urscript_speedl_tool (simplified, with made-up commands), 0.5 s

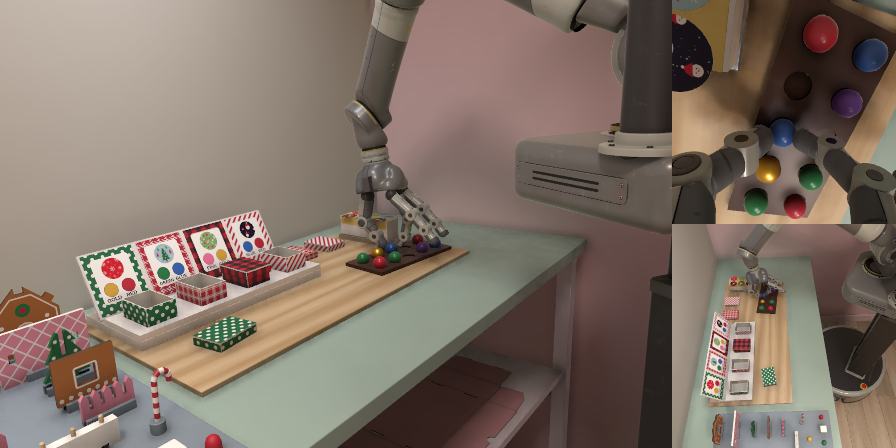R 104 326 1157, 14 99 -8, 85 -16 -50, 16, tips 0 -22 176, 30 113 167, 0 18 178, -30 113 166. Base. Camera 371, -1 24 97, 100 5 0

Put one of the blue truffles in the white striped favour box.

speedl(in_tool([-0.074, -0.027, -0.107, -0.02, 0.00, 0.00]), a=5)
rq_move(253)
set_thumb([0.000, 0.000, 0.000])
set_index([0.000, -0.006, 0.005])
set_middle([0.000, 0.000, 0.000])
set_ring([0.000, -0.011, 0.006])
set_base([0.000, 0.000, 0.000])
